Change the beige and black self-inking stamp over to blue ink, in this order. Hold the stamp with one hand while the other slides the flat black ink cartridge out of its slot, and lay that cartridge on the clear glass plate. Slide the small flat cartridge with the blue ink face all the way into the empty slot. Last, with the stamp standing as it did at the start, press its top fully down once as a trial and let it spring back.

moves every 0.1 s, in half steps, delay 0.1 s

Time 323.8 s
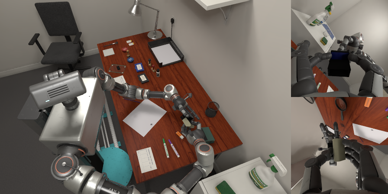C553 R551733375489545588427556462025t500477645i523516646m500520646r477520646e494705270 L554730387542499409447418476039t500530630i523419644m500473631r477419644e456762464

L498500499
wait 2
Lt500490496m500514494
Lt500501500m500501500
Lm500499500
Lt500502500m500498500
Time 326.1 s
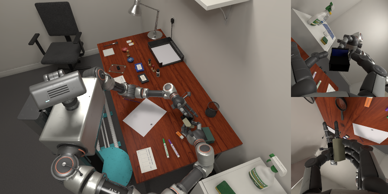C553 R552733375489545589427557462025t500477645i523516646m500520646r477520646e494705270 L552730391542500409447418476057t500538635i523398629m500463636r477398629e455762467

L473500563
L473500563
L483500541
hold
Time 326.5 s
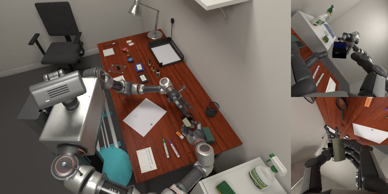C553 R552733375489545589427557462025t500477645i523516646m500520646r477520646e494705270 L546730403543499410447419476057t500538635i523398629m500463636r477397629e447762474

hold
hold
hold
hold
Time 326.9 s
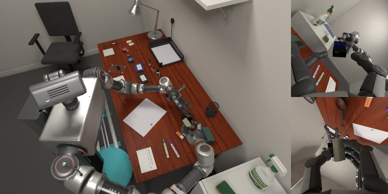C553 R552733375489545589427557462025t500477645i523516646m500520646r477520646e494705270 L546730404542499409447418476057t500538635i523398629m500463636r477397629e447761475

Lt500503502m500497502
Lt500513508m500488508
Lt500527511m500479510
Lt500530509m500472509
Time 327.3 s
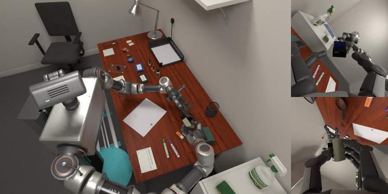C553 R552733375489545589427557462025t500477645i523516646m500520646r477520646e494705270 L546730404542499409447419476071t500545639i523398629m500456641r477397629e447761475

Lt500526504m500475504
Lt500515500m500483500
Lt500507499
hold
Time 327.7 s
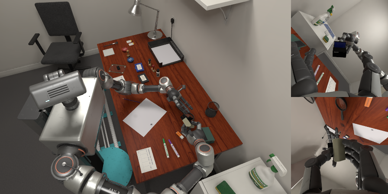C553 R552733375489545589427557462025t500477645i523516646m500520646r477520646e494705270 L546730404542499409447419476126t500574646i523398629m500427647r477397629e447761475

Lm500501500
R500500500504500491500 L498502499496500509500t500494500m500507500
R498502499509500480500 L495504497493500521500t500489500m500512500
R496502498512502475500 L493506497492500527500t500489500m500511500
R497502497512502475500 L494506495491500529500t500491499m500510499
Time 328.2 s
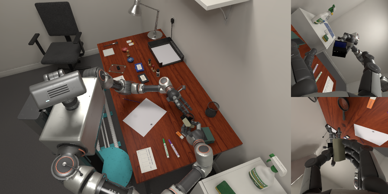C553 R552733375492543590431563464025t500477645i523516646m500520646r477520646e493707268 L546731404542500409454414478119t500570646i523398629m500433647r477397629e446761476

R497502497514502474500 L494506495489502528500t500493499m500511499
R498504499514502474500 L493504497489502528500t500494499m500510499
R498504499513500473500 L493504497491500529500t500494499m500505500
R498502499513500473500 L493506497492500527500t500493500m500503501
